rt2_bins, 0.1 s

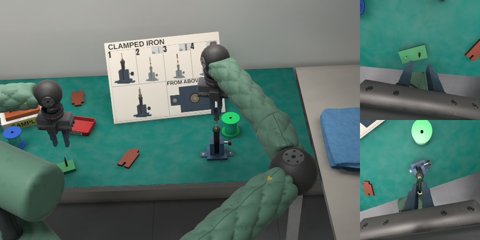R 889 61 999, 0 0 -100, 46 -89 0, 9. L 551 456 925, 0 0 -100, 49 -87 0, 30. Base. Camera -296 -757 2228, 58 48 -66, 59 -80 -6

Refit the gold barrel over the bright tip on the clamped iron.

0 128 128 126 128 128 128 255 128 128 128 128 128 128 185 128 128 128
